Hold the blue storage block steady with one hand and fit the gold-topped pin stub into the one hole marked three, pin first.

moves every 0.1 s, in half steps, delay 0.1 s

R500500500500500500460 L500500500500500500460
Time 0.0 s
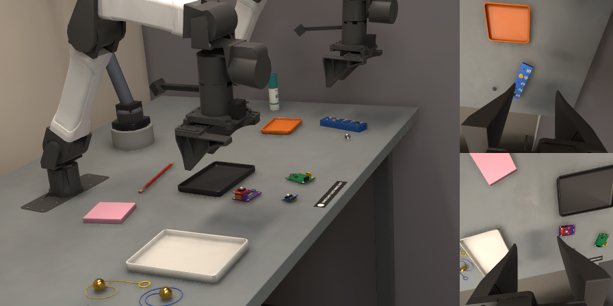C520 R475626569497600502552500585075 L552628696498600501552500586075

R512500512498496500460 L500500500500496502460
R532500529496488497460 L498502498499488504460
R553500549494480497500 L497504491499478506479
R571500567493472495500 L498506490499468508500
R579500581491468493500 L500508488498462510500
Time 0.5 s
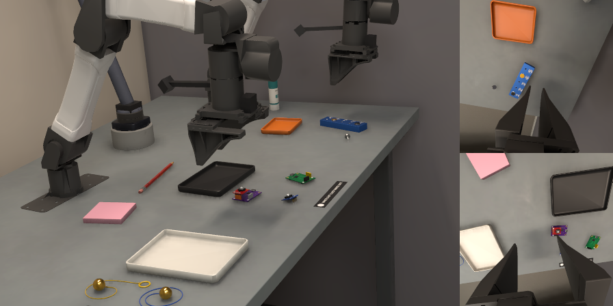C520 R484626577499600499541502591064 L551628695495600500541502591021

R577500591491468493460 L500508490500460512500
R572498596491470493460 L500508490500458512500
R568498601491470491500 L498506490498458512500
R561496606492470489500 L498508490498458512500
R552496611494470489500 L500508488498460512500
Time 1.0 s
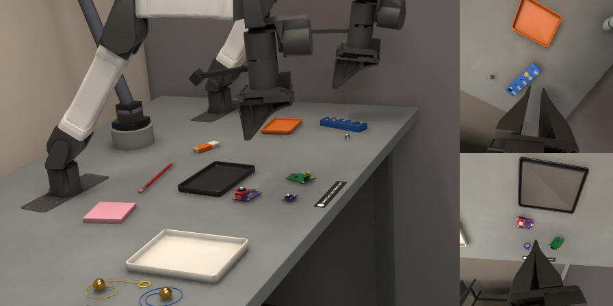C520 R500625599508599493518506598000 L551630692487599496509505599021

R547496614494472487500 L500510488498458512500
R543496616494472487500 L498508490498458512500
R539496615496474487500 L498510490500460512500
R539498619496474485500 L496514489500460514500
R534500621498476484500 L498514490498458512500
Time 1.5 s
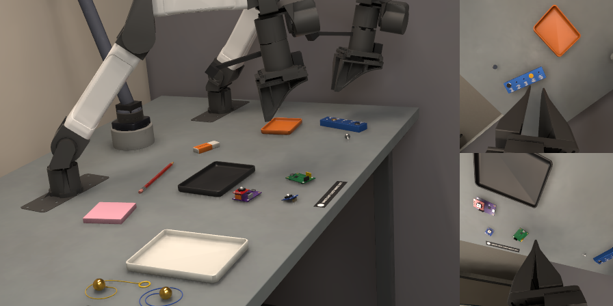C520 R511624626521598492497509600000 L550632689480598490476506597021

R528502622498478484500 L498516490498458512500
R526506621501478482500 L498518488498458512500
R522514619501480482500 L500518486498460510500
R518522618501480482500 L500522486498460510500
R514526619503482480500 L502528488498458510500
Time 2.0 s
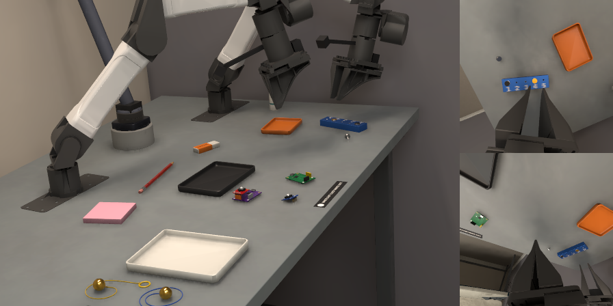C520 R517626654535593497481511598000 L550637686476595482445502584021

R516528622505484479500 L500528490499464508500
R518528620507486479500 L499520494497476506500
R522532611507488481500 L499510496498486502500
R526534597509492481500
R527530575509496483500
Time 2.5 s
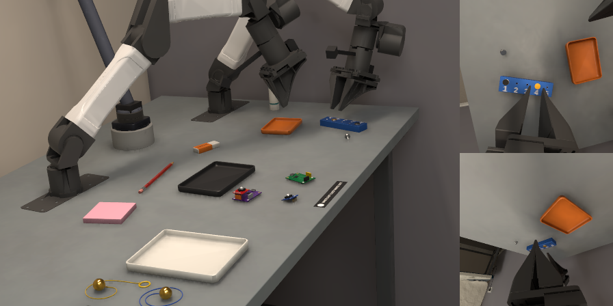C520 R521632680550586506472509596000 L549642685475594477431500573021

R526524555508498485500
R518514531
R510508514
R505506505500502498500
hold
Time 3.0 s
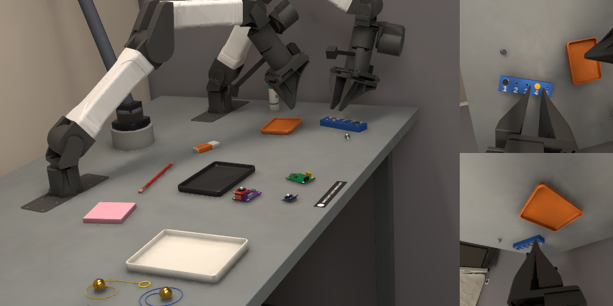C520 R525634687556582510472508596000 L549642685475594477431499572021

hold
L500502500498500498500
L496510499498502498500
L494518501499502496500
L493520503497502493500
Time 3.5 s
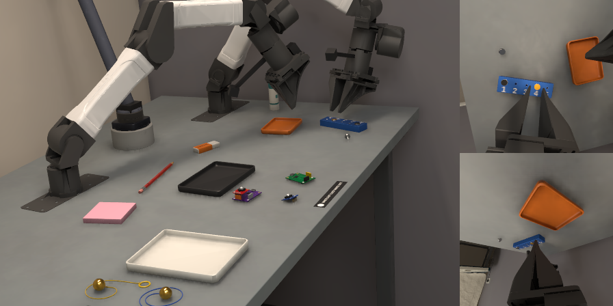C520 R525634687557582510472508596000 L549644685476594477432500573021

L493516503
hold
hold
hold
L499502496498500500500
L499508494497500504500
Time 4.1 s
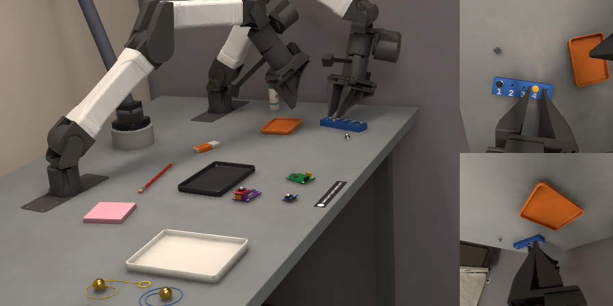C520 R525634687557582510472508596000 L548647685477594476432502573021

L497512495
L496516497501500506500
L498512502
L498510500
L496510497
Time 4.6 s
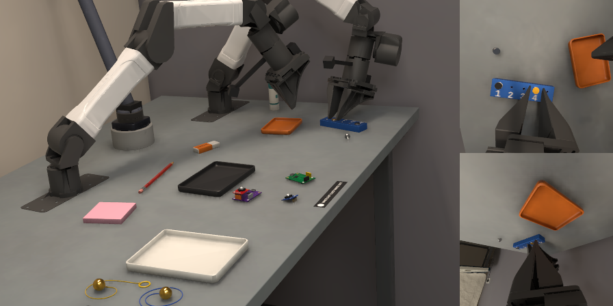C520 R525634687557582510472508596000 L547648685475594476432501573021

hold
L498510500500500502495
hold
L496510499502500502495
L496510501
L498510502502500502497
hold
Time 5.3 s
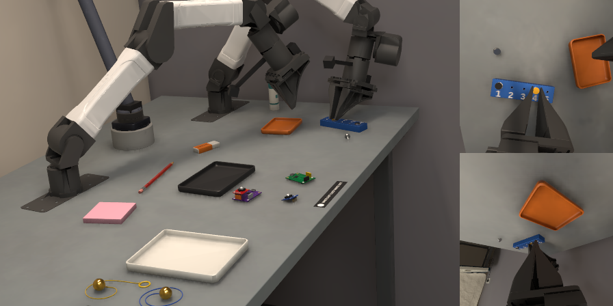C520 R525634687557582510472508596000 L547648685475594475432501573012

L498510502502500502497
L498510502502500502497
L496510499502502502497
L498510502502500502497
L498510502502500502497
L496508499502502502497
L500500502500500500497
L502490500500500500497
L498482498500502500497
R502510500 L502476500500500500497
R514512504503502496500 L507478497
R527516510505502493500 L510482489
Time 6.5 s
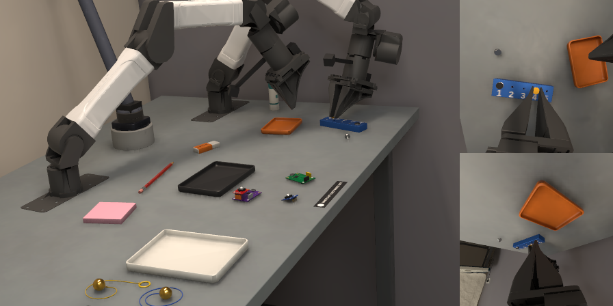C520 R526635687557582510472508596000 L547645685474593476432500573011

R540522514508502487500 L516488486
R549528513508504487500 L519496485
R553524510510504485500 L515506484
R555522508510504485500 L508512485
R555518508510504485500 L502508488499500504500
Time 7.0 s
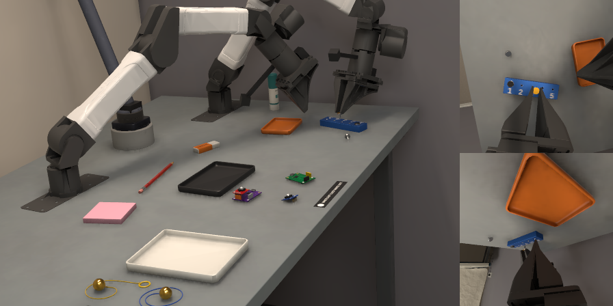C520 R535638690565575514475503597000 L551644682476594475432502573011

R551520510508504485500 L501504494
R541516508508502487500 L501500496500500502497
R532512505508502489500
R520508501
hold
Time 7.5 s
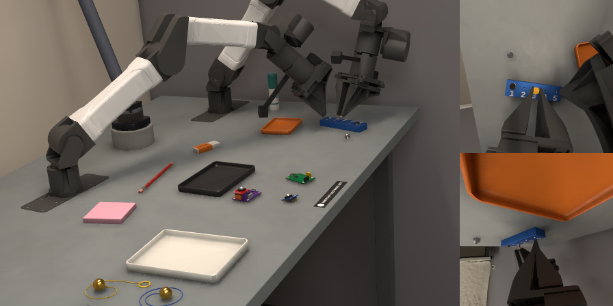C520 R545641692573566517478499597000 L551645681474593475432501573011

hold
hold
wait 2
R499510506502496502500
R496514514503494505500
R497520508
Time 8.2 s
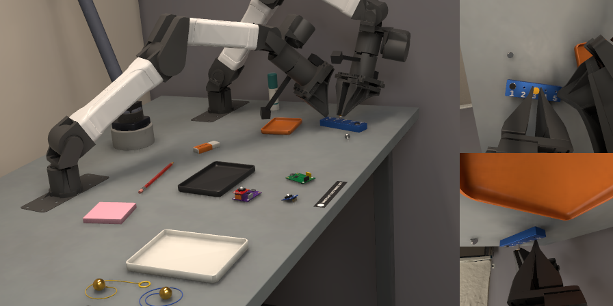C520 R545642694572566520475498597000 L551644681474593475432501573011

R494530497499498506500
R483552489494500513500
R468574485489498521500
R467578481488498523500
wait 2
L502506498
L502510500
L498514498
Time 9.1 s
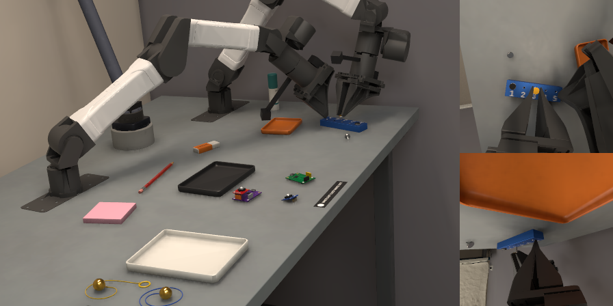C520 R545642694572566521475497597000 L552645681474593475432501573011

L498514498502502502500
hold
L500508502502500502497
hold
hold
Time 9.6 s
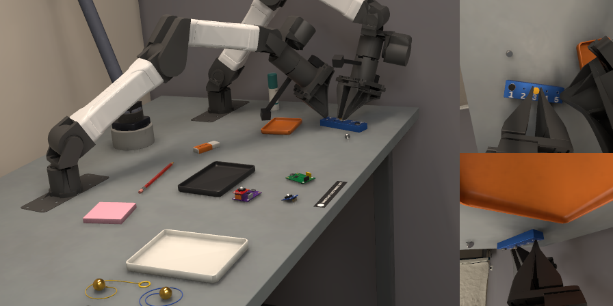C520 R545642694572566521475497597000 L551647681473593476432500573011

hold
hold
L496512501
L494520501
L495520503502500500500
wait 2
R472564484489500517500 L495514503504500503510
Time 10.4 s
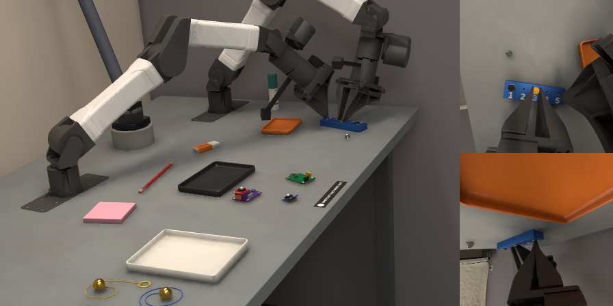C520 R545642694572566521475497597000 L551648681474593475432501573011

R480550487492500513500 L495514503
R490540488495500509500
R490530498497498508500
R492528499
R492528497
hold
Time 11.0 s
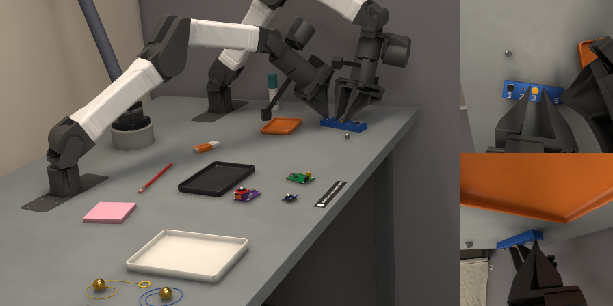C520 R546642694573565521475497597000 L551648681474593475432500573021

hold
R492504497497500504500 L502498502500500500500
R490484498 L504480501
R481470491 L504462499
R469460489500500500500 L507448497
R459454488 L506440499499500496500
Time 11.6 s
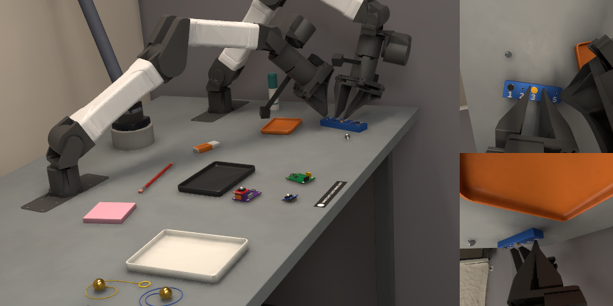C520 R543640693571567520475497597000 L551644681472593476432499573021

R453452487 L506436501
R453454487 L504436501
R452458483 L502438500
R450462480 L502452500
R453464479 L504466503
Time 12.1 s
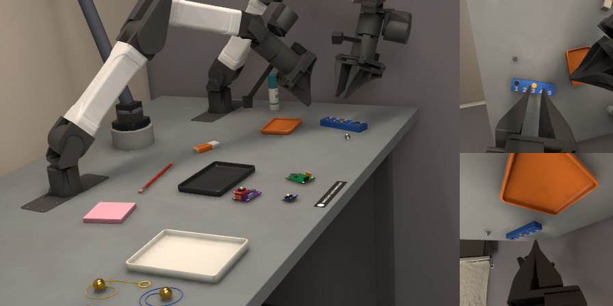C520 R533631690572566521475497597000 L552631681474593475432500573021

R464474484
R477482490
hold
L502494502
R498492500
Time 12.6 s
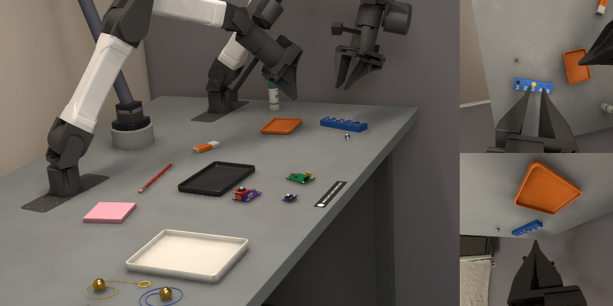C520 R526628687572567520475497597000 L552628681474593475432500573021

hold
R497492504
hold
hold
hold
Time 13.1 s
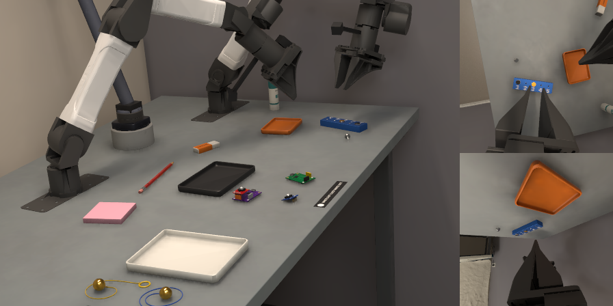C520 R526628687572567520475497597000 L552628681474593475432500573021

hold
hold
hold
hold
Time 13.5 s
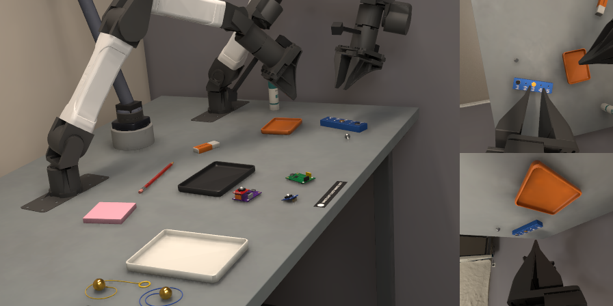C520 R526628687572567520475497597000 L552628681474593475432500573021

hold
hold
hold
hold
hold
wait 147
done
